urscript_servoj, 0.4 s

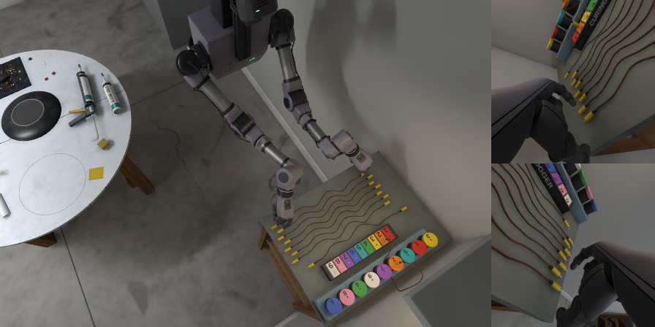R joints 49 -18 45 -50 -67 19, 718 -181 69, -2 -45 -89, 99 -15 5, 45, tips 15 5 122, 24 88 123, 5 43 74, -11 40 66, -27 38 59. L joints 44 -9 58 -38 -68 6, 705 285 69, -2 45 -89, -99 -13 -4, 45, tips 15 -5 122, 24 -88 123, 5 -43 74, -11 -40 66, -27 -38 59. Torso joints 513. Base. Camera 894 -438 1367, -33 19 -92, 50 86 -1
servoj([0.8634, -0.3151, 0.7810, -0.8705, -1.1637, 0.3315]) # right
rq_move(135) # right
set_thumb([0.015, 0.005, 0.122]) # right
set_index([0.024, 0.088, 0.123]) # right
set_middle([0.005, 0.043, 0.074]) # right
set_ring([-0.011, 0.040, 0.066]) # right
set_little([-0.027, 0.038, 0.059]) # right
servoj([0.7752, -0.1521, 1.0148, -0.6645, -1.1852, 0.1092]) # left
rq_move(136) # left
set_thumb([0.015, -0.005, 0.122]) # left
set_index([0.024, -0.088, 0.123]) # left
set_middle([0.005, -0.043, 0.074]) # left
set_ring([-0.011, -0.040, 0.066]) # left
set_little([-0.027, -0.038, 0.059]) # left
set_torso([0.513])
set_base([0.000, 0.000, 0.0000])

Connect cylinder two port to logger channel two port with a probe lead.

servoj([0.8304, -0.3137, 0.7706, -0.9591, -1.1385, 0.3111]) # right
rq_move(136) # right
set_thumb([0.015, 0.006, 0.122]) # right
set_index([0.024, 0.087, 0.123]) # right
set_middle([0.005, 0.043, 0.075]) # right
set_ring([-0.012, 0.040, 0.066]) # right
servoj([0.7959, -0.1467, 0.8951, -0.7696, -1.1036, 0.1478]) # left
set_index([0.025, -0.088, 0.123]) # left
set_base([0.000, 0.000, 0.0001])
